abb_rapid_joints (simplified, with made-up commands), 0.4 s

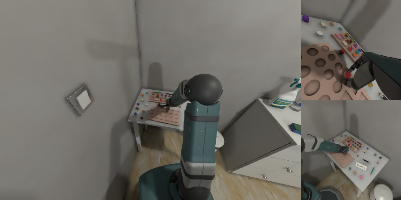R joints 10 25 119 -2 0, 583 -78 28, 1 0 -100, 98 -18 1, 12, tips 15 28 124, 15 65 125, 6 45 63. Torso joints 530. Base. Camera 22 160 687, 72 -11 -68, -15 -99 0
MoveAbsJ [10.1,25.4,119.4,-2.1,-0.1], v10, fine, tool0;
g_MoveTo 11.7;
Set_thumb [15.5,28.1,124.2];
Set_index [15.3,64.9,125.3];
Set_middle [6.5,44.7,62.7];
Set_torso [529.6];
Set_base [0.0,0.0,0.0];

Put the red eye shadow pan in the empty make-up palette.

MoveAbsJ [10.1,25.4,119.3,-2.0,0.0], v10, fine, tool0;
g_MoveTo 16.6;
Set_thumb [15.5,23.3,124.0];
Set_index [15.4,68.9,125.1];
Set_middle [6.5,44.8,62.7];
Set_base [0.1,0.0,0.0];
